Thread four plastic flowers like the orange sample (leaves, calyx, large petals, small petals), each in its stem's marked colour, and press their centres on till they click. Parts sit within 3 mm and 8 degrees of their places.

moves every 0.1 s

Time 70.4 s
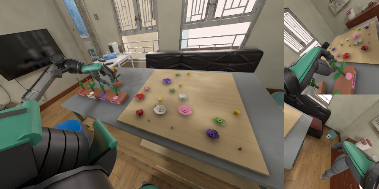C538 R624520240500600500570500572096t515488623i521606624m504606625r487607622l472604602e601523155 L449558360541591503411541480014t515468625i524439626m506438625r490459561l478460555e387553281 E545530

L500515499
L500513500
L500510500m500501500
L500507500
hold
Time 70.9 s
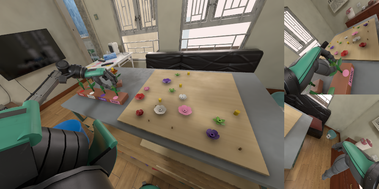C538 R624520240500600500570500572096t515488623i521606624m504606625r487607622l472604602e601523155 L449565359541591503411541480014t515468625i524439626m506438625r490459561l478460555e387554279 E545530

L500501500
hold
hold
Lt501495499i499503499
Lt500498500i500501500m500501500
Lt500501500i500499500m500499500
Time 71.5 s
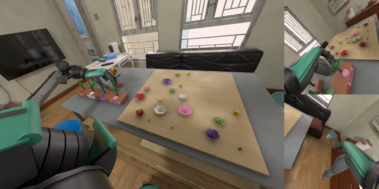C538 R624520240500600500570500572096t515488623i521606624m504606625r487607622l472604602e601523155 L449565359541591503411541480015t515468625i524439626m506438625r490459561l478460555e387554279 E545530

Lt500501500i500499500m500498500
Lt500502500i500498500m500498500
Lt500503500i500497500m500497500
Lt500506500i500493500m500494500r500500501l500500501
Lt500509499i500490499m500490500r500500502l500501502
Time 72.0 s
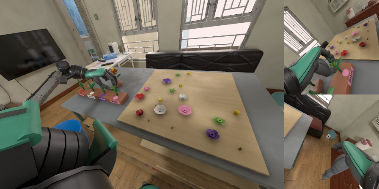C538 R624520240500600500570500572096t515488623i521606624m504606625r487607622l472604602e601523155 L449565359541591503411541480023t515472625i524435626m506433625r490459561l478460555e387554279 E545530

Lm500493500l501501503
Lm500498500r500500502l501501503
Lt500501500i499499500r500500502l500500502
Lm500501500l500500502
L500498500r499500502
L500490500
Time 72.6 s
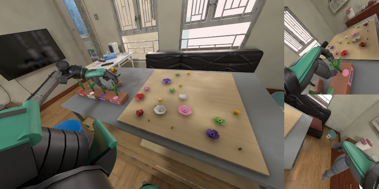C538 R624520240500600500570500572096t515488623i521606624m504606625r487607622l472604602e601523155 L449565359541591503411541480036t515479625i524427625m506428625r490459564l479461559e387554279 E545530

L500481500
L500472499
L502467499t500497500i500502500m500503500
L511472500500498501500t500494500i500505500m500505500
L522483500499495502500m500505500
